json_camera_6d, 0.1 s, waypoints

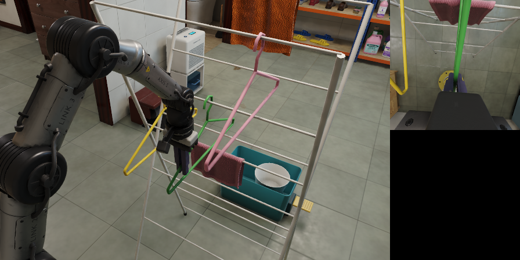R -34 108 868, 2 76 65, 86 32 -41, 7. Camera 1498, 3 -81 -58
{"arm": {"position": [-0.034, 0.108, 0.868], "rotation": [0.518, -0.560, 0.647, 0.855, 0.321, -0.407], "gripper": 0.007}}

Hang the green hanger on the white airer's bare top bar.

{"arm": {"position": [-0.027, 0.091, 0.868], "rotation": [0.518, -0.557, 0.650, 0.855, 0.320, -0.408], "gripper": 0.001}}
